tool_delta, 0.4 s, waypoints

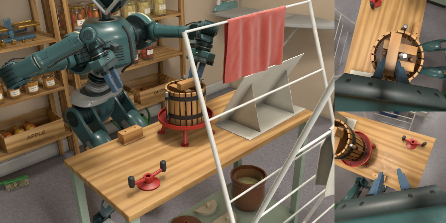R -207 487 1279, 40 91 -13, -31 0 -95, 36. L 82 526 1425, -32 91 -26, -65 -1 76, 27. Base. Camera 768, -2 42 91, 100 5 0

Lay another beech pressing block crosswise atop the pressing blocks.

R500500500 L498500503500500500515 B500500500
